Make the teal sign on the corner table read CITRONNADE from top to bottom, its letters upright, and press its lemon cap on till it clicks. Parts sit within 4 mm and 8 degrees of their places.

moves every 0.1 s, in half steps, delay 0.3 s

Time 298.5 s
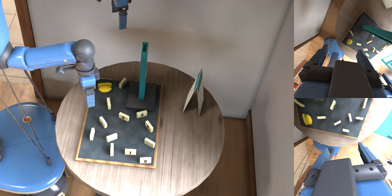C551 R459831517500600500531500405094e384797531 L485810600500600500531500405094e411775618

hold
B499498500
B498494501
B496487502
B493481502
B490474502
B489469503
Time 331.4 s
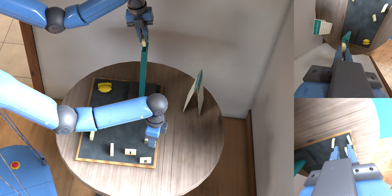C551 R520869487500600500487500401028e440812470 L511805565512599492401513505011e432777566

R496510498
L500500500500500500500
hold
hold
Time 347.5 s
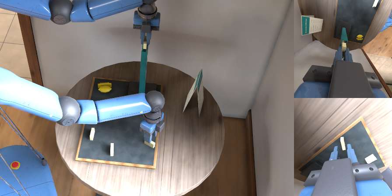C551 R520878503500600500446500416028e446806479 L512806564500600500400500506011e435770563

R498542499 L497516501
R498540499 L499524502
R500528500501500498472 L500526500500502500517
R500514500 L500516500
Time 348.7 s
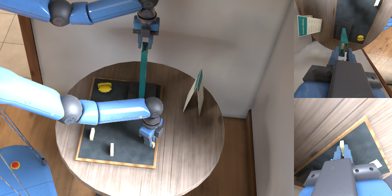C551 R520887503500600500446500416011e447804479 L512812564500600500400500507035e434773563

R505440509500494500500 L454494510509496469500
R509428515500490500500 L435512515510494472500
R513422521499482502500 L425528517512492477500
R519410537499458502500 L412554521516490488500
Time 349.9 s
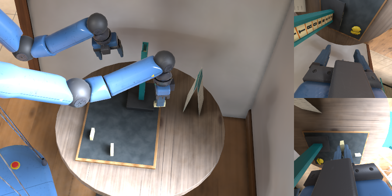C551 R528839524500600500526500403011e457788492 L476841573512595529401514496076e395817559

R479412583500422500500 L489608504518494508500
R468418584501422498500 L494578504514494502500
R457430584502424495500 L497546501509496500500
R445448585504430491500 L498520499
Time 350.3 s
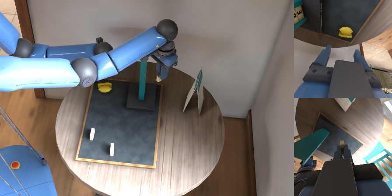C551 R527818542500600500575500434011e460775503 L471869575496590543400500490076e394817556

R442468573504444491500
R455494544499468502500
R472510518494488508500
R489512506494496508500
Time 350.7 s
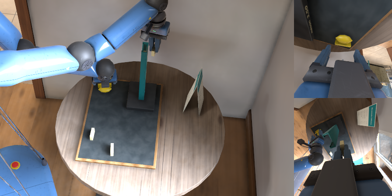C551 R515804562505600504599495487011e454773512 L471878575494587548401500488076e395817556

R497508503
hold
hold
hold
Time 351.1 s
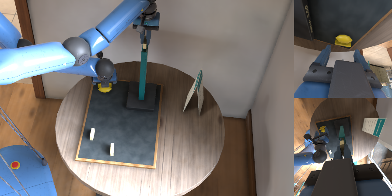C551 R512806564500600500600500494011e453771515 L471878575494588548401500488076e395817556

hold
R500508500 L500530500
R500518500 L502558501
R501526498 L500552500
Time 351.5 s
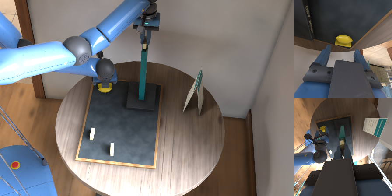C551 R511806564500600500600500494011e453771515 L471878575494588548401500488076e395817556

R500524500500500500517 L500530500500500500460
R498514499 L498514499500500500460
L498504499500500500460
R498500499 L500498500
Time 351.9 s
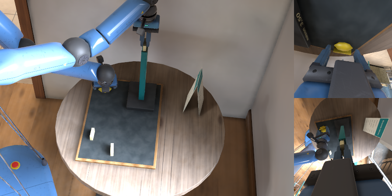C551 R512811564500600500600500493011e452773514 L471887575494587548401500488076e398815555

L500498500500500500460
L500498500500500500490
R500498500501500498500 L500496500500500500490
R500486496509500489500 L500482500500500500490
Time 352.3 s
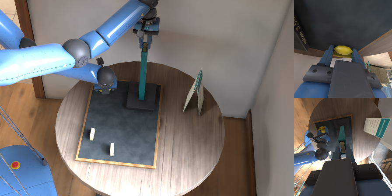C551 R511812564500600500600500493028e452773514 L471888575494587548401500488059e398815555

R499474493519500478500 L500466500
R492476479523502473500 L499452502498500499500
R478494455520504474500 L500434511495496498500
R467510435518504475500 L501422518492492499500
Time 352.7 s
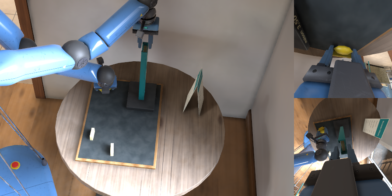C551 R512810564506600505600494493028e450781512 L471886575494588548401500488059e397816556

R460526421515504480500 L505412524480482496500
R454546410510506487500 L512400533459462489500
R449564406502508495500 L522388536440448478500
R448576405497508501500 L531382533434444467500
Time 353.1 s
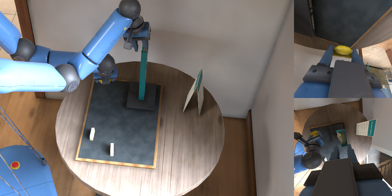C551 R506809553526595520596476489028e439803499 L471871578494590543401501484059e395817559

R449584408492508508500 L539380526437442459500
R449590412490508513500 L547376516441442459500
R450596415488508517500 L558374501445442456500
R453602418487508520500 L572374486449442452500
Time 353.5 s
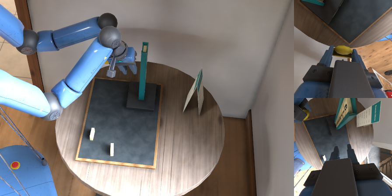C551 R496824533530593520595473483028e424818484 L477847585506600500415505447059e399814572

R455602424485508524500 L582384468457442444500
R458600431486508527500 L588398449464442436500
R465588445488506523500 L589418432473442436500
R475564463489504519500 L585442419483446440500
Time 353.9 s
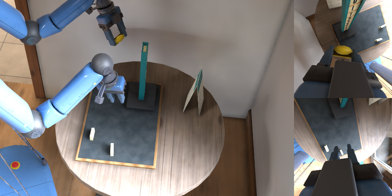C551 R485845515518598510597485479028e412825473 L490819585546585474448502414059e398813577

R485536478492502514500 L568468425491460450500
R495514491497502507500 L538496449498480471500
L516512472499492488500
L507512488
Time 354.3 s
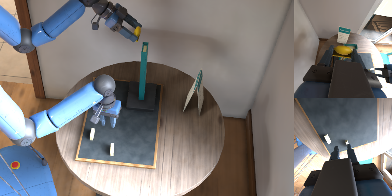C551 R479862504502600501597498476028e409826470 L509803570586551489487500401059e392818566

L503506493
hold
hold
hold
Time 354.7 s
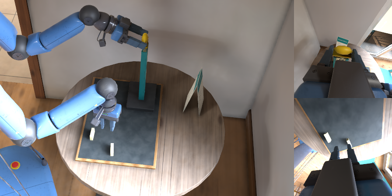C551 R478863504500600500597500475028e409826470 L513805565590542494494499400059e390819563

hold
hold
hold
L500504500
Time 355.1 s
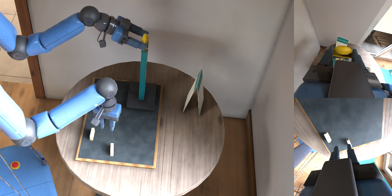C551 R478863504500600500597500475028e409826470 L513805564590543494493500400059e390819563

L500508500
L500510500501500498500
L500512500
L500512500
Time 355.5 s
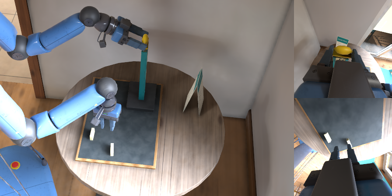C551 R478863504500600500597500475028e409826470 L513806564590543494493500400059e390819563

L500510500
L500510500
L498510499
L497510501
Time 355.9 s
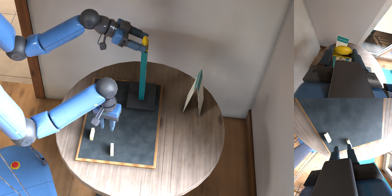C551 R478863504500600500597500475028e409826470 L513808564591542494493500400059e389820563

L497514501500500500500
L497518501500500500500
L500524500
L500528500498500504500
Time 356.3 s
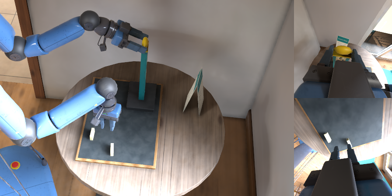C551 R478863504500600500597500475028e409826470 L513809564591540494493501400059e387821563

L500532500498500504500
L499538502
L500542500
L500546500500500509500
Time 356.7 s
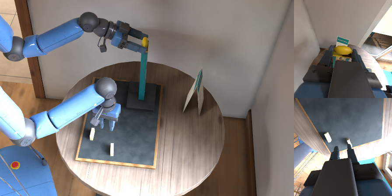C551 R478863504500600500597500475028e409826470 L513809564593537494493500400059e386821563

L500550500500500509500
L505502502499500502500
hold
hold
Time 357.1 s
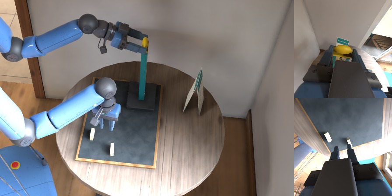C551 R478863503500600500597500475028e409826470 L513810564594534494494501400060e385822563

hold
hold
hold
hold
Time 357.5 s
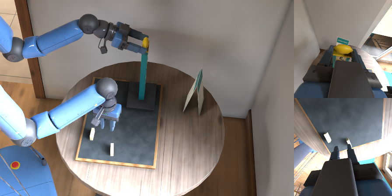C551 R478863504500600500597500475028e409826470 L513810564593536494494501400059e385822563

hold
L502502501
hold
hold
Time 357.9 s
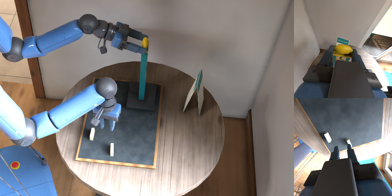C551 R478863504500600500597500475028e409826470 L513810564593536494494501400059e385822563

hold
L502500501
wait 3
L502500501500500500525
L504500502
L504498502
L505498502
hold
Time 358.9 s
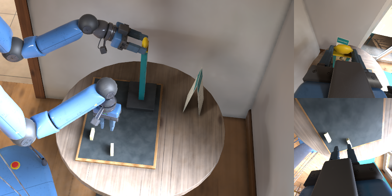C551 R478863504500600500597500475028e409826470 L513810564593536494494501400059e385822563

hold
L496498498
L483496499
L464496502
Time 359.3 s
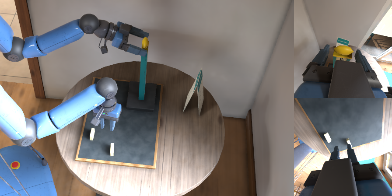C551 R478863504500600500597500475028e409826470 L514810565593536494494501400084e386821563

L446496505
L430494505
L417492505
L413492505
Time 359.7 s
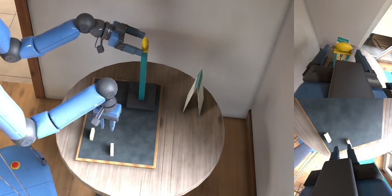C551 R478863504500600500597500475028e409826470 L507809565593536494494501400084e380824563

L423494506
L442496503
L471498502
L493498501
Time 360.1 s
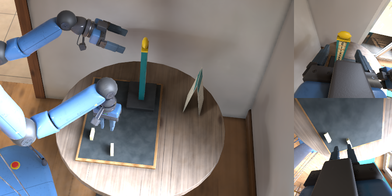C551 R478863504500600500597500475028e409826470 L489808566593535494494501400084e365827562

hold
hold
hold
L498500499
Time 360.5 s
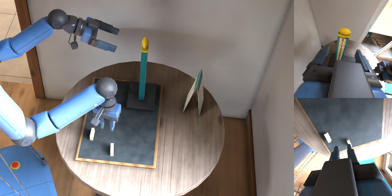C551 R478863504500600500597500475028e409826470 L485807566593536494494501400084e362828562

hold
hold
hold
hold
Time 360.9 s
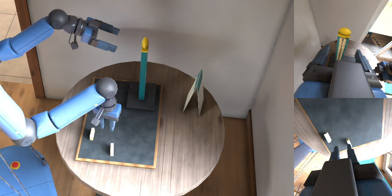C551 R478863504500600500597500475028e409826470 L485808566593536494494501400084e362828562

hold
hold
hold
hold
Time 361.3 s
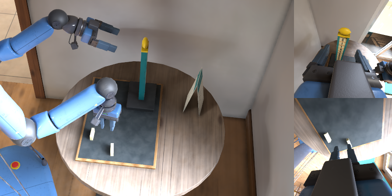C551 R478863504500600500597500475028e409826470 L485808566593536494494501400084e362828562

R500500500
hold
hold
hold
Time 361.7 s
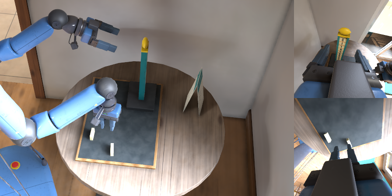C551 R478863504500600500597500475028e409826470 L485808566593536494494501400084e362828562

done
